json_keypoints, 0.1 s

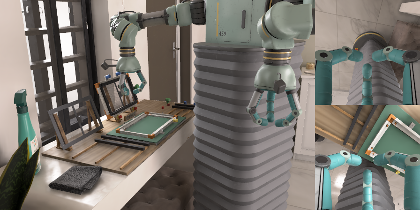R 403 -249 219, 0 0 -100, -89 -46 0, 25, tips 0 -20 133, 18 10 133, -18 10 133. L 366 348 247, 0 0 -100, 93 -37 0, 19, tips 0 18 133, 15 -9 133, -15 -9 132. Base. Camera 989 731 504, -57 -77 -28, -80 60 -3
{"right": {"points": [403.5, -249.0, 338.7, 423.3, -238.1, 218.7, 383.4, -259.0, 218.7], "thumb": [0.0, -20.4, 132.6], "index": [18.0, 10.0, 132.7], "middle": [-17.9, 10.2, 132.7]}, "left": {"points": [365.5, 348.6, 366.6, 384.0, 340.7, 246.6, 347.4, 355.4, 246.5], "thumb": [0.0, 17.8, 132.7], "index": [15.2, -8.9, 132.7], "middle": [-15.1, -9.3, 132.4]}, "base": [0.0, 0.0, 0.000]}

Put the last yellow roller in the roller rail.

{"right": {"points": [405.0, -257.9, 339.6, 425.0, -246.9, 219.6, 384.8, -267.9, 219.5], "thumb": [0.0, -20.3, 132.5], "index": [17.9, 9.9, 132.7], "middle": [-18.0, 10.4, 132.7]}, "left": {"points": [365.3, 348.0, 366.8, 383.9, 340.3, 246.8, 347.1, 355.0, 246.8], "thumb": [0.0, 18.6, 132.7], "index": [15.1, -9.2, 132.6], "middle": [-14.7, -9.5, 132.4]}}
